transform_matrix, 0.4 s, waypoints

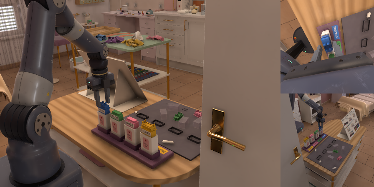R 460 138 157, 0 0 -100, 100 -10 0, 38. Base. Camera -258 -742 647, 68 63 -38, 66 -75 -5
matrix: 0.096 0.995 0.002 0.460 0.995 -0.096 0.001 0.138 0.002 0.002 -1.000 0.157; gripper: 0.038
base: 0.000 0.000 0.000

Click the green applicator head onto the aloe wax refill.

matrix: 0.258 0.966 -0.001 0.494 0.966 -0.258 0.008 0.117 0.007 -0.003 -1.000 0.198; gripper: 0.042
